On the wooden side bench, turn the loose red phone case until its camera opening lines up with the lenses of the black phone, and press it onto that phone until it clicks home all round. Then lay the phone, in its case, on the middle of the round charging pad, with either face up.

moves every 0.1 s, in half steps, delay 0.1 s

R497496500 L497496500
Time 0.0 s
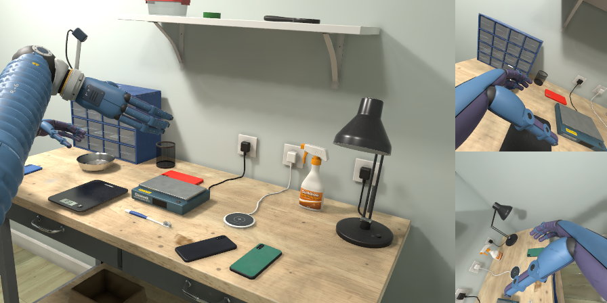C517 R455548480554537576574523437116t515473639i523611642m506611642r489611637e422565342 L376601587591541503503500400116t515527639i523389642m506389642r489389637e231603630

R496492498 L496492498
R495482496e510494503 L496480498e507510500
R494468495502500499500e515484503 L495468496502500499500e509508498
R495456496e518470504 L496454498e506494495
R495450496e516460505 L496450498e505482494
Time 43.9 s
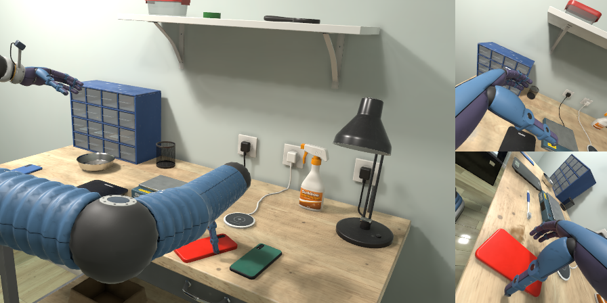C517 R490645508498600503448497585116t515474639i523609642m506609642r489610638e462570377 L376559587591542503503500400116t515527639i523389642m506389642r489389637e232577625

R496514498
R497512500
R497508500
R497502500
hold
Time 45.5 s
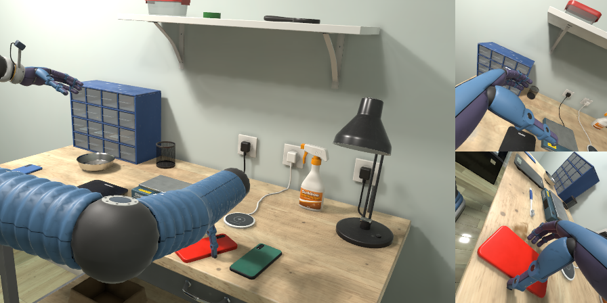C517 R490648508499600502448498585092t515483641i523590642m506590642r489591637e462571378 L376559587591542503503500400116t515527639i523389642m506389642r489389637e232577625

Ri500489500m500489500r500490500
Rt500496499i500489500m500489500r500489500
Ri500489500m500490500r500489500
Ri500489500m499500500r500489500
Rt500516504i499499499m500500499r500497500
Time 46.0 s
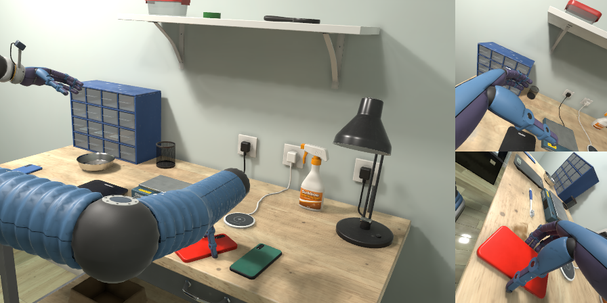C517 R489648508498600502448497585080t515478641i523574642m506574642r489573638e463571378 L376559587591542503503500400116t515527639i523389642m506389642r489389637e232577625

Rt500529507i499496499m500498499r500499499
Rt500537508i499492498m500494499
Rt501527507i499492498m500495499r501497499
Rt501526506i499490497m500494498
Rt501527506i499489497m500493498
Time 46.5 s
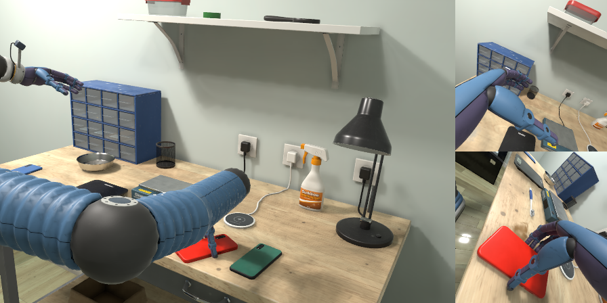C517 R490648508499600502448498585077t514482642i523574642m506574642r489573637e462571377 L376559586591542503503501400116t515527639i523389642m506389642r489389637e232577625

Rt501529506
R496500501
Rt501532507i499489497
R497498502501504502500
R498498504501508502500t502533508i499487497m500493498r500496499
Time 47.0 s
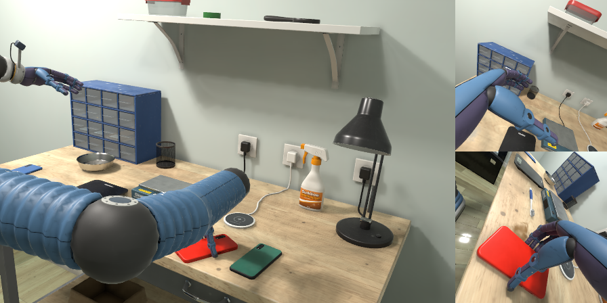C517 R490648508499600502448498585077t514482640i523573642m506574642r490572637e462571377 L376559587591542503503500400116t515527639i523389642m506389642r489389637e232577625

R500498507503512500500t502534508m499492498
R500498507503516500500
R502498509501522502500t502534507i498485496m499491497
R505500509501526502500
R507500510501528502500
